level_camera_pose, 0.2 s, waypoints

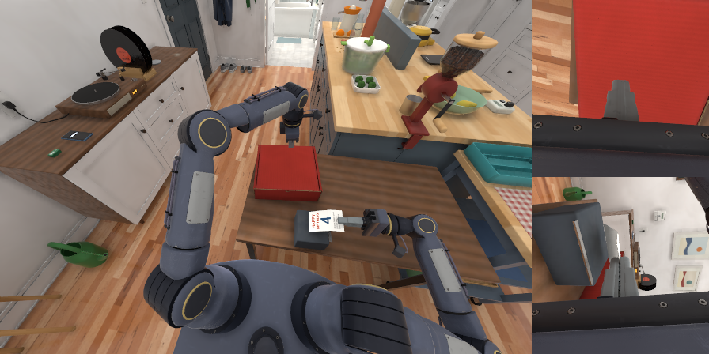R 251 559 241, -98 15 14, -14 -99 2, 0. L 104 505 557, 9 99 13, -5 13 -99, 0. Base. Camera 687, 0 79 61, 100 0 0
R563640310402515514486401502000 L526626389509599513495513401000 B500500500

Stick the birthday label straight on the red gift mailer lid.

R562635312404519520481402504003 L526626389509599513495513401002
